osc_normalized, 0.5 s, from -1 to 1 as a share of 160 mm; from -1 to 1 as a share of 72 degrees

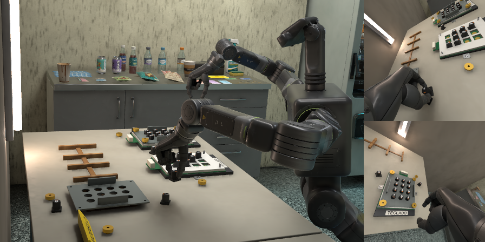R 449 -370 187, 0 0 -100, 100 0 0, 18, tips 15 24 124, 16 70 125, 6 44 74, -10 40 66, -22 39 60. L 438 268 85, -8 0 -100, -82 56 7, 7, tips 15 -32 124, 16 -63 125, 7 -45 63, -10 -42 56, -22 -41 51. Base. Camera 273 1536 568, 12 -96 -25, -99 -14 6

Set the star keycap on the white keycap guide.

[0.000, -0.002, -0.001, 0.000, 0.000, 0.000, 0.62, 0.000, 0.000, 0.000, 0.000, 0.000, 0.000, 0.000, 0.000, 0.000, 0.000, 0.000, 0.000, 0.000, 0.000, 0.000, -0.194, -0.750, -0.001, -0.018, 0.037, 0.450, 1.00, 0.000, 0.000, 0.000, 0.000, 0.000, 0.000, 0.000, 0.000, 0.000, 0.000, 0.000, 0.000, 0.000, 0.000, 0.000, 0.000, 0.000, 0.000]
